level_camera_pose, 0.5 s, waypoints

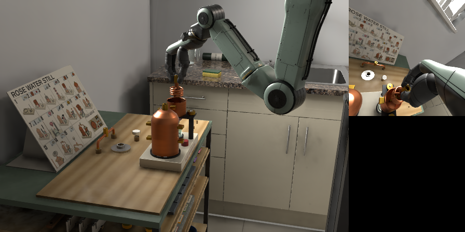R 12 373 1462, -4 100 3, -65 -5 76, 9, tips 20 42 148, 31 71 150, 7 70 149, -14 52 68. Base. Camera 1504, 0 33 94, 100 -1 0
R503593616496600503435495576009t500500500i500500500m500500500r500500500 B500500500

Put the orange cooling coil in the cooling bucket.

R503594616496600504435495576000t500511497i499494498m501497498r500499500
